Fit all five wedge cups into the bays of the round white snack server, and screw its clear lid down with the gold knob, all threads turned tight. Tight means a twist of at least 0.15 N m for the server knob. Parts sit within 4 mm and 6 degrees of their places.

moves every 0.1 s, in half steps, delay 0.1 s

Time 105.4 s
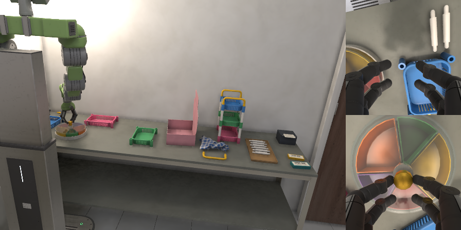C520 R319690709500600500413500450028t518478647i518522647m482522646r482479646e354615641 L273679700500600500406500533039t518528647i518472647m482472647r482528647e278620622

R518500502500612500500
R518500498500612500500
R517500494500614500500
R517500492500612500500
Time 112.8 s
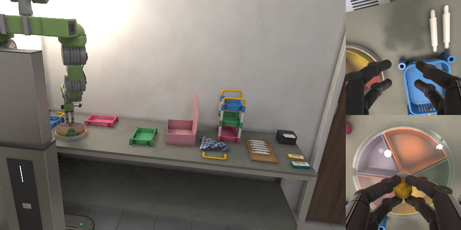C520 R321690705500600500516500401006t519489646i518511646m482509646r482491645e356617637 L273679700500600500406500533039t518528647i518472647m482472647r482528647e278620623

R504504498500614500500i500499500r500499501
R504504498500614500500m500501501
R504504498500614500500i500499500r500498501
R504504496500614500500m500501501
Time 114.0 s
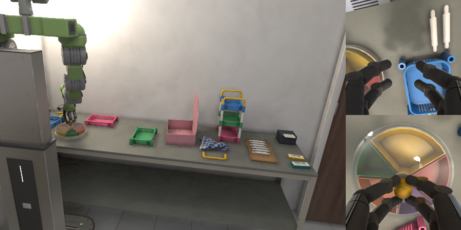C520 R322690705500600500434500575006t519489646i518511646m482509646r482491646e356619636 L273679700500600500406500533039t518528647i518472647m482472647r482528647e278620623

R502504496500584500500
R502504496500558502500
R502504496500536502500
R502504496500518500500
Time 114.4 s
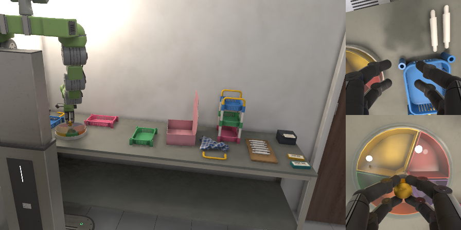C520 R322690705500600501483499598006t519489646i518511646m482509646r482490646e356620636 L274679700500600500406500533039t518528647i518472647m482472647r482528647e278620623

hold
hold
R502504496498490500500
R502504496498480500500t499498501i500502500m500503501r500497501
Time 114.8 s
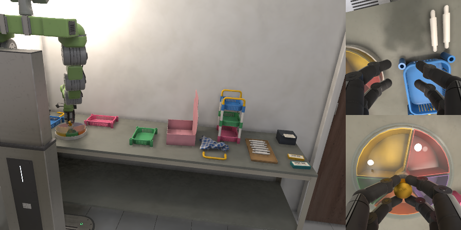C520 R322691705500600501487499599006t519489646i518511646m482509646r482490646e356620636 L273679700500600500406500533039t518528647i518472647m482472647r482528647e278620623

R502504496500464500500t499495501i500505500m500507501r500493501
R502504496500444500500t499492501i500507500m500510501r500491501
R502502496500422500500i500507500
R502500498500404500500m500505500
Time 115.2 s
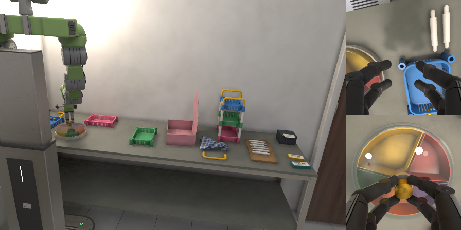C520 R322691705500600500456500590018t518483647i518516646m482516646r482483647e356620636 L273679700500600500406500533039t518528647i518472647m482472647r482528647e278620623

R502498498500394500500m500502500
R502498498500390500500
R502498498500390500500
R502498498500388500500
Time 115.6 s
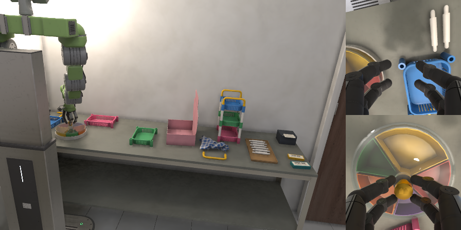C520 R322691705500600500405500531023t518481647i518519646m482519646r482481647e356619636 L273679700500600500406500533039t518528647i518472647m482472647r482528647e278620622

R502498498500388500500
R502500498500388500500
R502498500500388500500
R502498498500390500500
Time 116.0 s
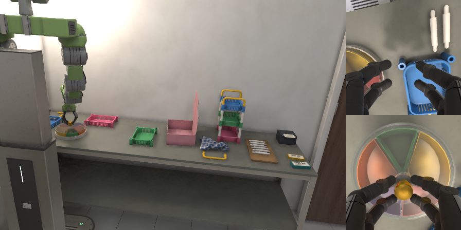C520 R322691705500600500414500449023t518481647i518520646m482519646r482481647e356618636 L273679700500600500406500533039t518528647i518472647m482472647r482528647e278620622

R500498498502390500500
R502498496500388500500
R502498498500388500500
R502498498500388500500
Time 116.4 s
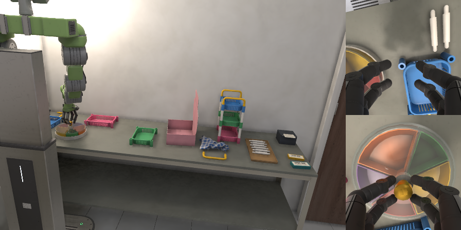C520 R322691705500600500480500402023t518481647i518520646m482519646r482481647e356617636 L273679700500600500406500533039t518528647i518472647m482472647r482528647e278620622

R502498498500388500500
R500498498500388500500
R502498498500388500500
R502498498500388500500
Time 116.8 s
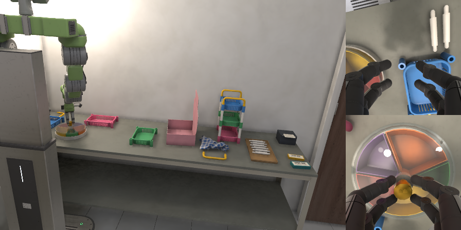C520 R322691705500600500560500420023t518481647i518520646m482519646r482481647e356616637 L273679700500600500406500533039t518528647i518472647m482472647r482528647e278620622

R502498498502390500500
R502498498502390500500
R502498498500388500500
R502498498498388500500
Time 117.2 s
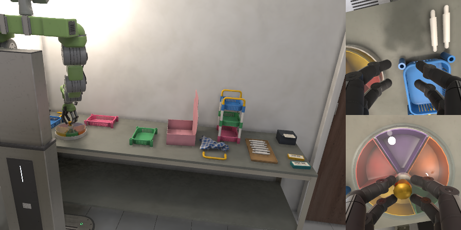C520 R322691705500600501600500491023t518481647i518520646m482519646r482481647e356615637 L273679700500600500406500533039t518528647i518472647m482472647r482528647e278620622

R502498498500388500500
R502498498500390500500
R500498498500402500500
R502498498500420500500
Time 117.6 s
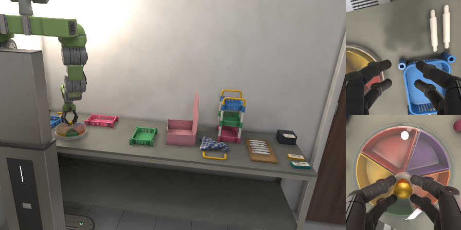C520 R322691705500600500574500567023t518481647i518520646m482519646r482481647e356613637 L273679700500600500406500533039t518528647i518472647m482472647r482528647e278620622

R502498498500442500500
R502500498500464500500
R502500498500482502500
hold
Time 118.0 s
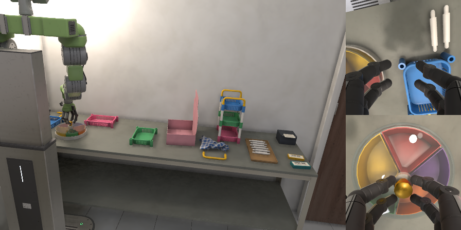C520 R322691705500600500543500590023t518481647i518520646m482519646r482481647e356613637 L273679700500600500406500533039t518528647i518472647m482472647r482528647e278620622

R502498498500500500500
hold
R500498498t500504500i500498501m500497500r500503500
Rt500506500i500496501m500495500r500505500
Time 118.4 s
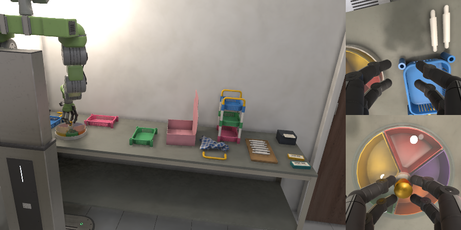C520 R322691705500600500542500591022t518481647i518520646m482519646r482481647e356613637 L273679700500600500406500533039t518528647i518472647m482472647r482528647e278620622

Rt500506500i500495500r500505500
Ri500494500m500495500r500505500
Rt500506497i500491497m500492497r500508497
Rt500509496i500487495m500488495r500512495
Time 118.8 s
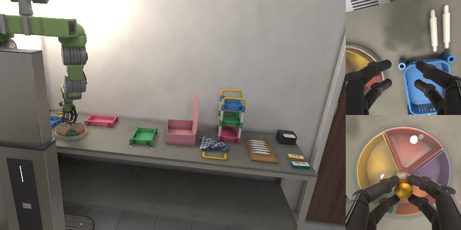C520 R322691705500600500543500590012t518487647i518514647m482514647r482487647e356613637 L273679700500600500406500533039t518528647i518472647m482472647r482528647e278620622

R502498498500504500500t500506497i500493496m500494497r500506497
R502498498500518500500t500507498i500492497m500494498r500506498
R502498498500536500500i500492497m500494498r500507498
R502498498500562500500i500491496m500493497r500507497
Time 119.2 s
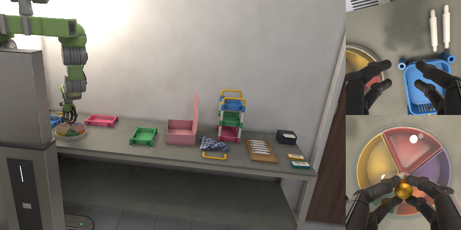C520 R322691705500600500551500586007t519489646i518512646m482511645r482490645e356613637 L273679700500600500406500533039t518528647i518472647m482472647r482528647e278620622

R502500498502584500500i500492497m500493498
R502500498502600500500t500505498m500494498r500505498
R502500498500610500500t500504498i500494498m500495499
R502500500500616502500m500496499r500504499
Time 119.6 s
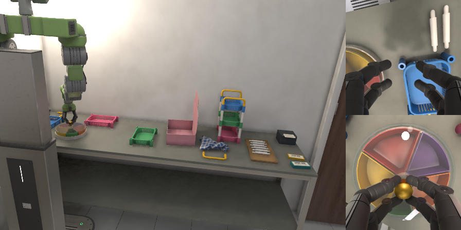C520 R322691705500600500593500537006t519490646i518512646m482510645r482491645e356614637 L273679700500600500406500533039t518528647i518472647m482472647r482528647e278620622

R504500498500618500500t499503499i500495499m500497499r500503499
R504500498500616500500t499502499i500496499r500502499
R502500498500616500500m500498499
R502500498500616500500t500502499i500497499m500499500r500502500
